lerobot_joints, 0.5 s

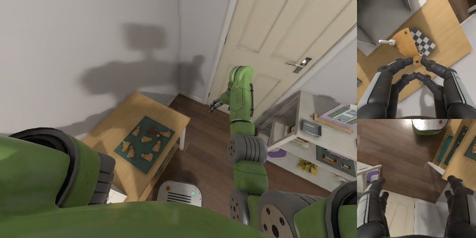R joints -2 5 77 27 126 140 38, 568 -177 277, 0 0 -100, 0 100 0, 126, tips 18 -74 147, 18 74 147, -18 74 147, -18 -74 147. L joints 99 23 37 50 117 140 -37, -31 717 229, -14 -2 -99, -47 88 5, 11, tips 18 14 146, 18 -13 146, -18 -5 145, -18 5 145. Torso joints 833. Base. Camera 100 14 866, 53 9 -85, 17 -99 0
{"right_j1.pos": -2.1, "right_j2.pos": 5.3, "right_j3.pos": 76.7, "right_j4.pos": 26.9, "right_j5.pos": 126.2, "right_j6.pos": 139.9, "right_j7.pos": 38.3, "right_grip.pos": 100, "right_thumb_x.pos": 18.4, "right_thumb_y.pos": -73.8, "right_thumb_z.pos": 146.7, "right_index_x.pos": 18.4, "right_index_y.pos": 73.6, "right_index_z.pos": 146.7, "right_middle_x.pos": -18.4, "right_middle_y.pos": 73.6, "right_middle_z.pos": 146.7, "right_ring_x.pos": -18.4, "right_ring_y.pos": -73.6, "right_ring_z.pos": 146.7, "left_j1.pos": 98.6, "left_j2.pos": 22.8, "left_j3.pos": 36.9, "left_j4.pos": 49.9, "left_j5.pos": 117.5, "left_j6.pos": 140.5, "left_j7.pos": -37.1, "left_grip.pos": 9, "left_thumb_x.pos": 18.4, "left_thumb_y.pos": 14.4, "left_thumb_z.pos": 146.2, "left_index_x.pos": 18.4, "left_index_y.pos": -13.1, "left_index_z.pos": 145.9, "left_middle_x.pos": -18.4, "left_middle_y.pos": -5.0, "left_middle_z.pos": 144.9, "left_ring_x.pos": -18.4, "left_ring_y.pos": 5.0, "left_ring_z.pos": 144.9, "t1.pos": 833.3, "forward.pos": 0.0, "left.pos": 0.0, "turn_left.pos": 0.0}

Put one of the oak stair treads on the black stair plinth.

{"right_j1.pos": -2.1, "right_j2.pos": 5.4, "right_j3.pos": 76.6, "right_j4.pos": 26.9, "right_j5.pos": 126.2, "right_j6.pos": 139.8, "right_j7.pos": 38.3, "right_grip.pos": 100, "right_thumb_x.pos": 18.4, "right_thumb_y.pos": -73.8, "right_thumb_z.pos": 146.7, "right_index_x.pos": 18.4, "right_index_y.pos": 73.6, "right_index_z.pos": 146.7, "right_middle_x.pos": -18.4, "right_middle_y.pos": 73.6, "right_middle_z.pos": 146.7, "right_ring_x.pos": -18.4, "right_ring_y.pos": -73.6, "right_ring_z.pos": 146.7, "left_j1.pos": 100.1, "left_j2.pos": 26.2, "left_j3.pos": 33.5, "left_j4.pos": 48.2, "left_j5.pos": 119.4, "left_j6.pos": 137.6, "left_j7.pos": -35.6, "left_grip.pos": 0, "left_thumb_x.pos": 18.4, "left_thumb_y.pos": -3.7, "left_thumb_z.pos": 137.6, "left_index_x.pos": 18.4, "left_index_y.pos": 13.8, "left_index_z.pos": 132.0, "left_middle_x.pos": -18.4, "left_middle_y.pos": 17.8, "left_middle_z.pos": 130.9, "left_ring_x.pos": -18.4, "left_ring_y.pos": -17.9, "left_ring_z.pos": 130.9, "t1.pos": 833.3, "forward.pos": 0.0, "left.pos": 0.0, "turn_left.pos": 0.0}
